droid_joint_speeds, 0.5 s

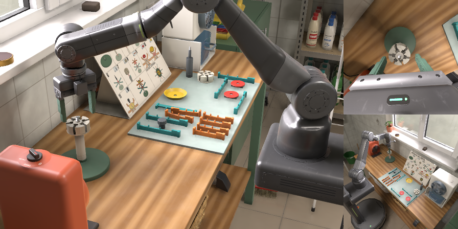R joints -24 54 52 0 73 58, 683 212 185, 1 0 -100, -54 -84 0, 81. Torso joints 537. Base. Camera 2 1255 859, 31 -82 -49, -94 -35 1

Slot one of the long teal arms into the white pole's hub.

[0.23, -0.22, 0.31, 0.00, -0.09, -0.51, 0.63, 0.000, 0.000, 0.000, 0.000]
